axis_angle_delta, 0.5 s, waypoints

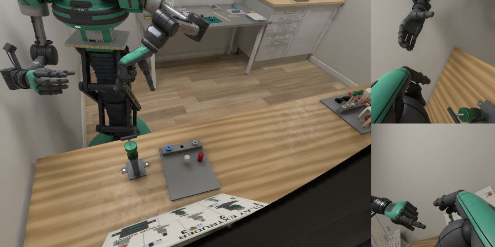R 433 48 353, -27 96 -6, 86 27 43, 96, tips 15 -12 123, 21 106 124, 4 106 125, -13 107 122, -28 104 102. L 462 268 336, 42 3 -91, -9 100 -1, 72, tips 16 12 123, 15 -106 124, 7 -44 75, -10 -40 66, -22 -39 59. Camera 995 408 737, -69 5 -73, 1 100 7

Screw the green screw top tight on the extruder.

done
